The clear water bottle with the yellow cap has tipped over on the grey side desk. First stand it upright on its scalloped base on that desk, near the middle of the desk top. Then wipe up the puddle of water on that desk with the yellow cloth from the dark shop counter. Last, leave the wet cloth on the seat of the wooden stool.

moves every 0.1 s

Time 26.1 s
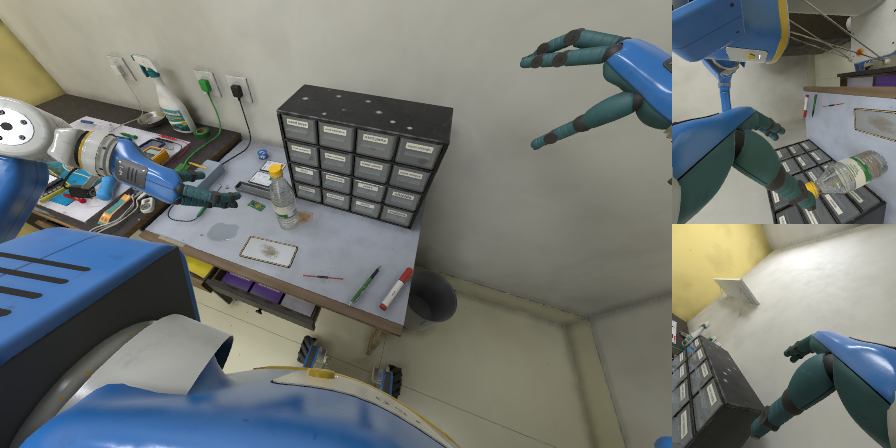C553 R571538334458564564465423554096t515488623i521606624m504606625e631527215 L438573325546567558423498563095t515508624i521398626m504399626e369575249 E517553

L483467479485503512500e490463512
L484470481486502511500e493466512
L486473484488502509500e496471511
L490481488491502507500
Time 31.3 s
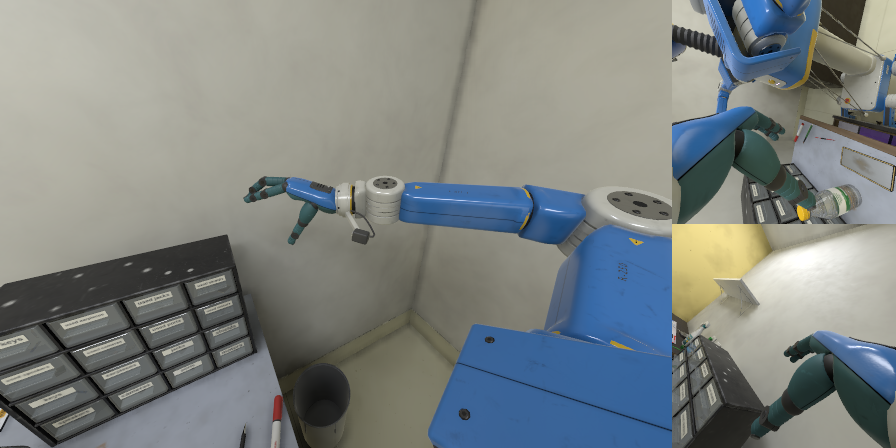C527 R465549348424564509436423508096t515488623i521606624m504606625e595538317 L388570228493587550401500486095t515508624i521398626m504399626e392569141 E467527

hold
B498500499
B491501493
B480504483
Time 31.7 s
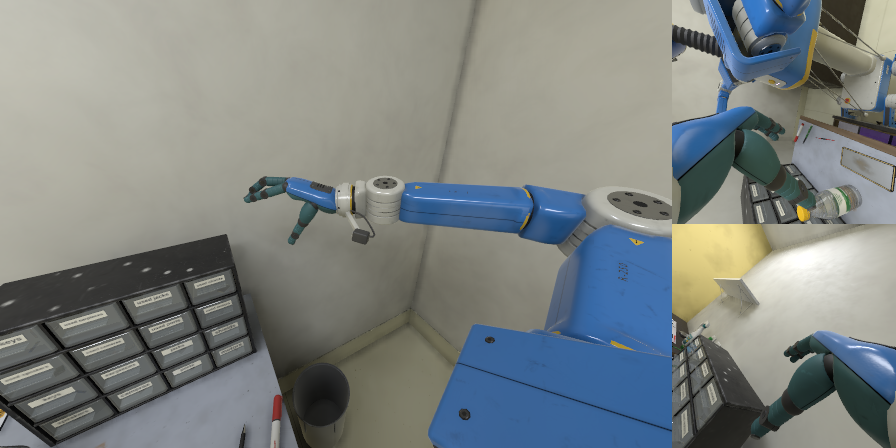C527 R465549348424564509436424509096t515488623i521606624m504606625e596538316 L388570227493587549401500486095t515508624i521398626m504399626e393569140 E468527

B468507472
B457509462
R502496495501500500500 B447510454
B439512448
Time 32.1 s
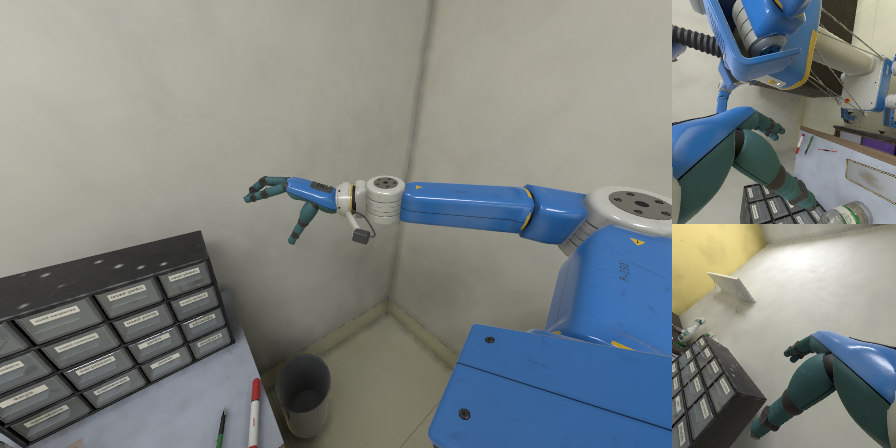C527 R466549348424564509436423508096t515488623i521606624m504606625e595538316 L388570227493587549401500486095t515508624i521398626m504399626e392569140 E468527

B435514444
B432515441
B432515441
B435514444
